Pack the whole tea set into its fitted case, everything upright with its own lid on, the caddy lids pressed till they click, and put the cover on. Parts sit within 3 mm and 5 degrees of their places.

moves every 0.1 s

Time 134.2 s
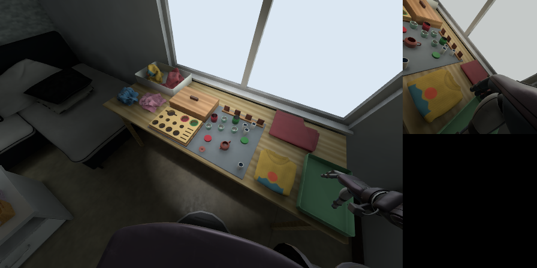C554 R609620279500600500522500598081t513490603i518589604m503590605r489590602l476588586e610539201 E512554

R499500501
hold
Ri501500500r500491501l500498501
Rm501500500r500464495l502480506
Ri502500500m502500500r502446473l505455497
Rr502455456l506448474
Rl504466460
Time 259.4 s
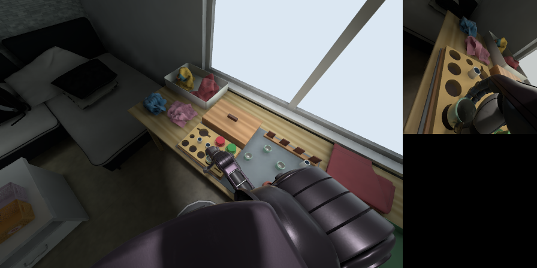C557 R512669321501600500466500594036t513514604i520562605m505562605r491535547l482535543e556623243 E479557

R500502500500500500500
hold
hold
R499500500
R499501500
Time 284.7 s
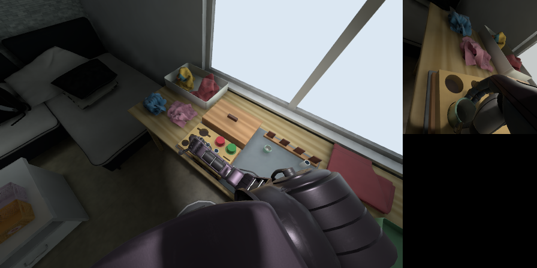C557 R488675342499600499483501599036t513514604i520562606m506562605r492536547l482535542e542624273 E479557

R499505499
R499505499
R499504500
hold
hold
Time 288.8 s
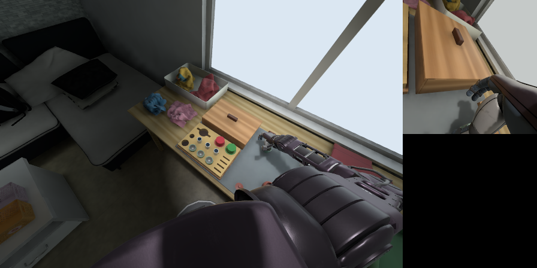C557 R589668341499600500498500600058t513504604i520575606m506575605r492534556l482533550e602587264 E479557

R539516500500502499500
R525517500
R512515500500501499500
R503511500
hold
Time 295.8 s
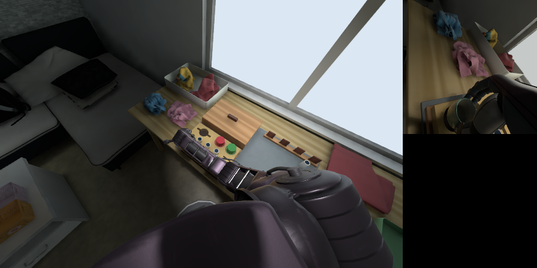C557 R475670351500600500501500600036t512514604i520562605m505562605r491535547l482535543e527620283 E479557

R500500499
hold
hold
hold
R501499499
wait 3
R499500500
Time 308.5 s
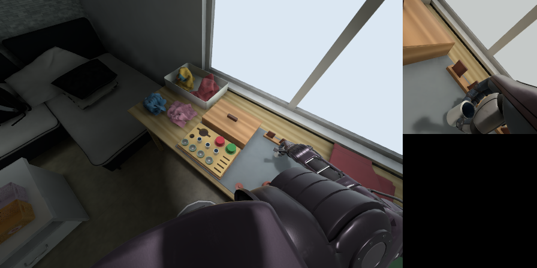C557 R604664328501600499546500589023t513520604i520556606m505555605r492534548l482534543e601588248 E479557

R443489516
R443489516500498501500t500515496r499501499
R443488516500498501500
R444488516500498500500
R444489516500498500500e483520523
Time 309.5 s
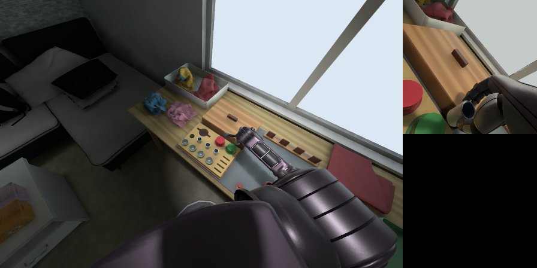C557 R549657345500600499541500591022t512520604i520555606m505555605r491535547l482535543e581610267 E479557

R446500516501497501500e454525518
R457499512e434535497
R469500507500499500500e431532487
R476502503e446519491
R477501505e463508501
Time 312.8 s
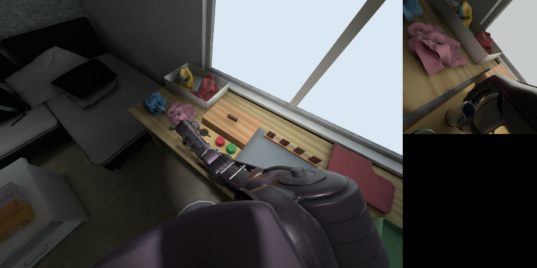C557 R486670364502600499535500594023t512520604i519555605m505556606r491536547l482535543e519616288 E479557

R499505499
R500505499
R500505499
R499505499
R499505499
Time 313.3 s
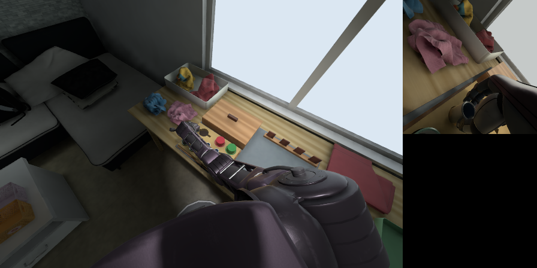C557 R486673364502600499535500594023t512520604i519555605m505556606r491536547l482535543e518616288 E479557

R499504500
R499504500
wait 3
R500500499t501509498i500496499m500495498
Rt500501500i500499500m500499500
Rt500498500i500502500m500502500
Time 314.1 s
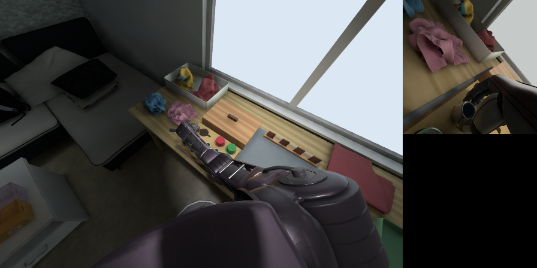C557 R486674364502600499535500594024t512519604i520556605m505556606r491536547l482535543e518615289 E479557

Rt500496500i499504500m500504500
Rt500492500i500510500m500512500r500500501l500500501
Rt500483500i500518500m500520499r500499503l500499503
R499499500t500488500i500515500m500515499r500498506
Ri500509500r500500504l500499504
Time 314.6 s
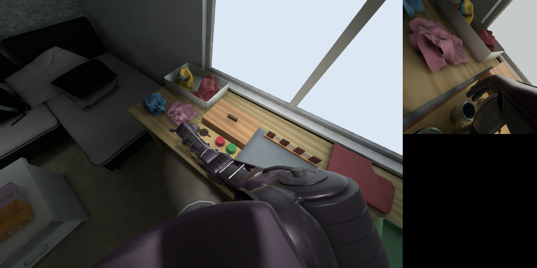C557 R486674364502600499535500594057t512504605i519573605m505574605r492534551l482534546e518615289 E479557

Rr500500502
Rr500500502l500500502
hold
Rl501500501
Rr500500502l501500501
hold
R500497499l500500501
R500494499501499501500
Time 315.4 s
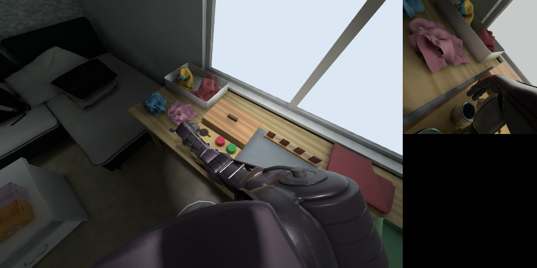C557 R486674364502600499535500594059t512504604i520575605m505575605r492534555l482533549e518615289 E479557

R500488499
R500479499
R500472499
R499470499
R499472499
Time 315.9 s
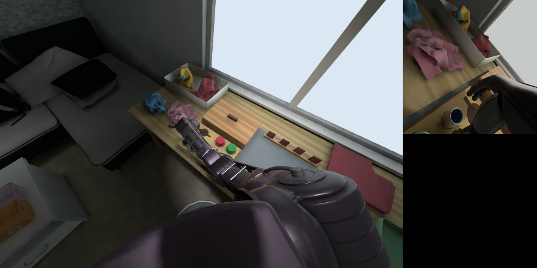C557 R486664364501600500534500594059t512504604i520575605m505575605r492534555l482533549e520616287 E479557

R499480499
R499488499
hold
hold
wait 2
Rt501499500i500502500m500496500
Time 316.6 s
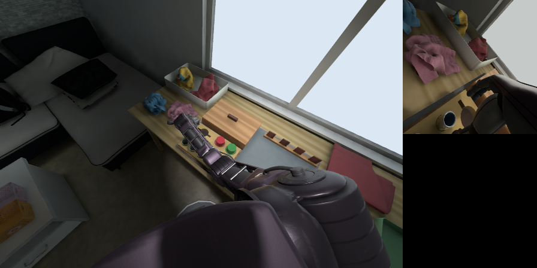C557 R486658364501600500534500594059t512504604i520575605m505575605r492534555l482533549e520616287 E479557

Rt501495500i498507500m499483494
Rt500490500i495511500m499469479
Rt500487499i495510499m500467467
Ri495507498m501479465
hold
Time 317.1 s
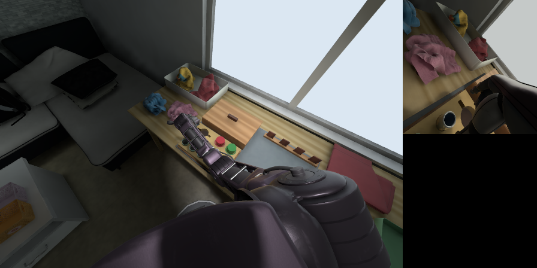C557 R486658364501600500534500594058t513491604i514585605m505539574r492534555l482533549e520616287 E479557

hold
Rm500499496
hold
Rm500500499 B502496493
B504489481
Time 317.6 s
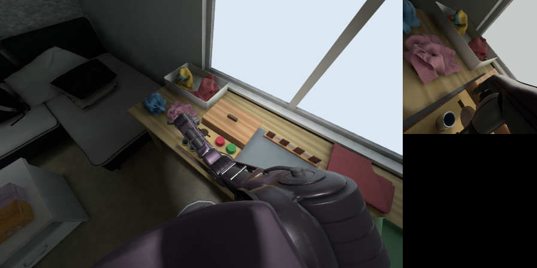C557 R487658364501600500534500594059t513490603i513585605m505536562r492534555l482533549e520616288 E479557

B507481467
B510473455
B512467443
B513462434
B514459429
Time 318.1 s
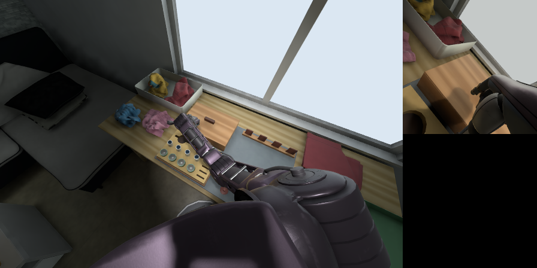C557 R487658364501600500534500594059t513490603i513585605m505537562r492534555l482533549e520616287 E479557

R501499499 B515458429
B515458428
B513461433
B512465440
B511470449
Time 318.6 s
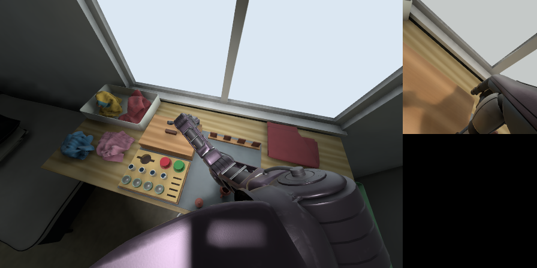C557 R486658364501600500534500594059t513490603i513585605m505537562r492534555l482533549e519616287 E479557

B508477461
B505485474
B503493488
hold
hold
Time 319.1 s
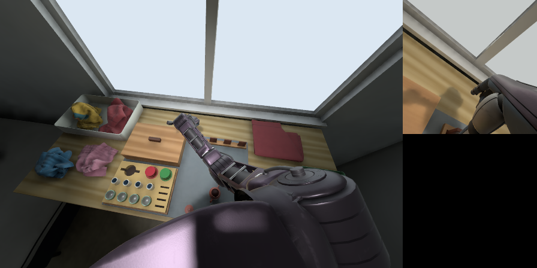C557 R486658364501600500534500594059t513490603i513585605m505537562r492534555l482533549e519616287 E479557

hold
hold
R501500499500498501500t500503501i500498500
R501500499500495501500t500511501i500490500
R502500498500490500500
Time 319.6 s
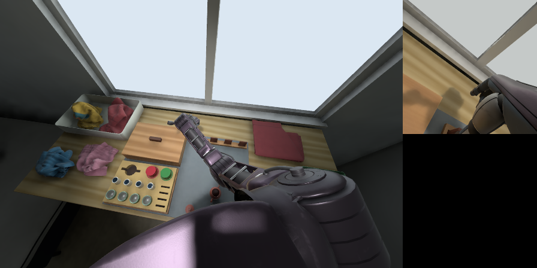C557 R486658364500600500532500595054t513493604i513581606m505537562r492534555l482533549e521617287 E479557

R503501498500485500500t500507501i500497500
R504502498500482500500t500506500i500499500m500500499
R504502498500480500500t500504500i500499500m500500501
R505502498500479500500i500496500m500499500e527502502
R505502497500480500500t500508501i500491500m500500498r500500498l501500499e530499505
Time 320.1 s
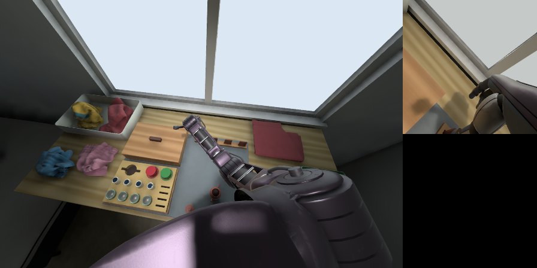C557 R488659363500600500502500600039t513504605i513574606m505537562r492534555l482533549e530618287 E479557

R505502498500480500500t500500499i500500499m499500500r500499501l500499501
R505503498500479501500t500503500i500498500m500501500r500499500l500499500
R505503498500479501500t500497499i500505499m500500501r500500501l500500501
R505503497500480500500i500503500
R505503497500479500500
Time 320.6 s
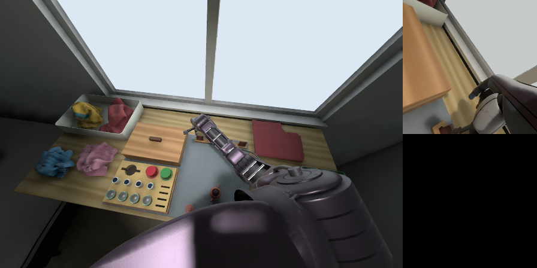C557 R491661362500600500467500594037t513505604i513574605m505537562r492534555l482533550e543617289 E479557

R504503498500479500500
R505503498500479500500
R505503498500480500500
R505503498499480500500
R505503498499480500500
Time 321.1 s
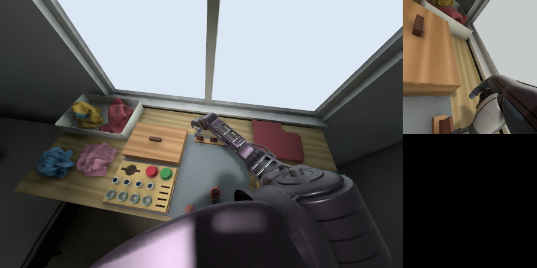C557 R494663362500600500436500577039t513504604i513575605m505537562r492534555l482533550e552613294 E479557

R504503498500479500500
R505503498500479501500
R505503497500479500500
R505503498500479500500
R504503498500479500500
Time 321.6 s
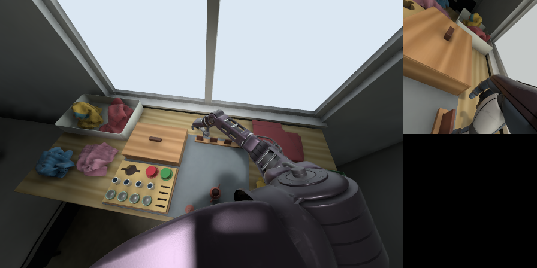C557 R496664361500600500413500550039t513504604i513575605m505537562r492534555l482533550e556608299 E479557

R504504498500480500500
R504506497500481500500
R504508497500483500500
R502508498500487500500
R501509499500491500500
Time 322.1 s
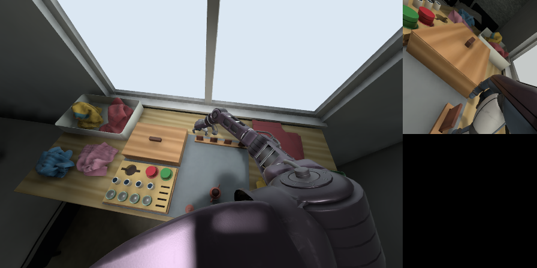C557 R498668360500600500402500521039t513504604i513575605m505537562r492534555l482533550e553605303 E479557

R500506499
hold
hold
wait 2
R500501499
R499503499
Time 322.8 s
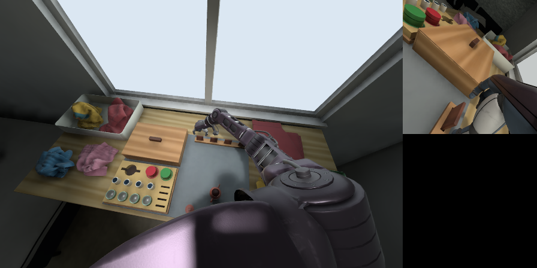C557 R499670360500600500402500518039t513504604i513575605m505537562r492534555l482533550e552605303 E479557

R499505499500499500500
R499506499
R499506499
R499506499
R499505499
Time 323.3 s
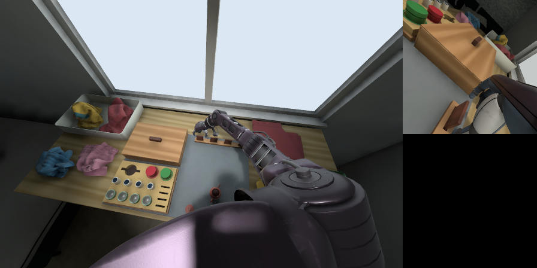C557 R499673360500600500401500517039t513504604i513575605m505537562r492534555l482533550e550606303 E479557

R499505499
R500506499
R500505499
R500502499500500499500
hold
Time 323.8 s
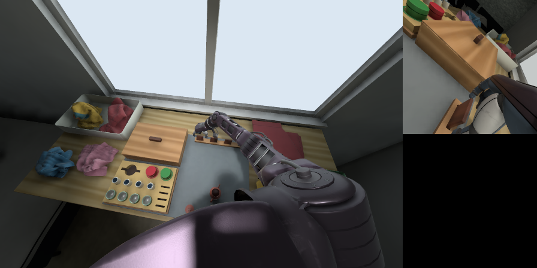C557 R499675360500600500401500517039t513504604i513575605m505537562r492534555l482533550e548606304 E479557

hold
Rt500504500i500497500
Rt500506500i500496500
Ri500496500
Rt500505500i500495500
Rt500504500i500495500
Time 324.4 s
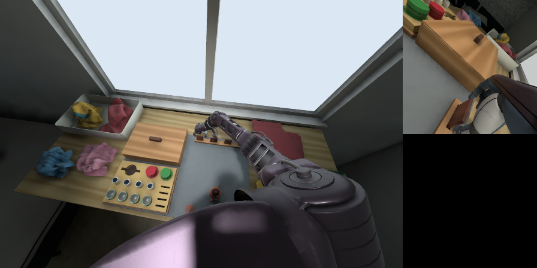C557 R499675360501600500401501517031t513510604i513570605m505537562r492534555l482533550e548606304 E479557

Rt500504500i500495500
Rt500503500i500495500
Rt500499500i500499500
Rt500504500i500495500
Rt501510499i501491499m500500498r500500498l500500498
Rt501514498i501487498m500500497
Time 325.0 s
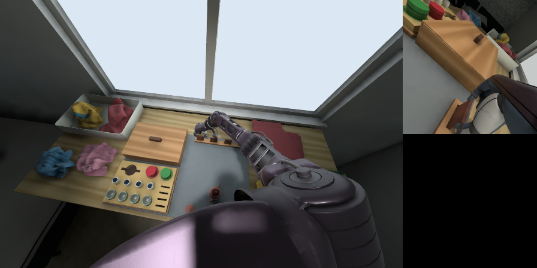C557 R499675360501600500401501517026t513513604i513566606m505537561r492534554l482533549e548606304 E479557

R500495499i501487498r500500497l501500498
R500489499t500515497i501485497m500500497l501501498
R497482493500500501500t501514498r500500498
R493477484m500500497r500500498l500500498
R486477470t501514498r500500498l500500498
